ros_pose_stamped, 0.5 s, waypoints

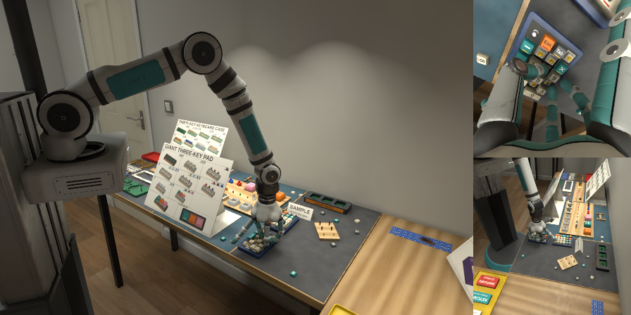R 584 -9 38, 0 0 -100, 27 -96 0, 28, tips 0 -24 146, 108 -35 134, 12 17 147, -12 17 146, -110 -36 132. Base. Camera 255 -787 644, 26 90 -34, 96 -29 -2
pose: {position: {x: 0.5842, y: -0.0086, z: 0.0382}, orientation: {x: 0.991, y: 0.136, z: -0.001, w: 0.001}}
gripper: {position: 0.0279}
thumb: {thumb_x: 0.0000, thumb_y: -0.0238, thumb_z: 0.1457}
index: {index_x: 0.1080, index_y: -0.0350, index_z: 0.1337}
middle: {middle_x: 0.0125, middle_y: 0.0172, middle_z: 0.1467}
ring: {ring_x: -0.0122, ring_y: 0.0169, ring_z: 0.1463}
little: {little_x: -0.1102, little_y: -0.0355, little_z: 0.1317}
base: {forward: 0.0000, left: 0.0000, turn_left: 0.000}

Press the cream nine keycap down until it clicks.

pose: {position: {x: 0.5842, y: -0.0086, z: 0.0502}, orientation: {x: 0.991, y: 0.135, z: -0.001, w: 0.001}}
gripper: {position: 0.0275}
thumb: {thumb_x: 0.0000, thumb_y: -0.0219, thumb_z: 0.1462}
index: {index_x: 0.1120, index_y: -0.0360, index_z: 0.1297}
middle: {middle_x: 0.0129, middle_y: 0.0175, middle_z: 0.1468}
ring: {ring_x: -0.0127, ring_y: 0.0174, ring_z: 0.1465}
little: {little_x: -0.1142, little_y: -0.0365, little_z: 0.1277}
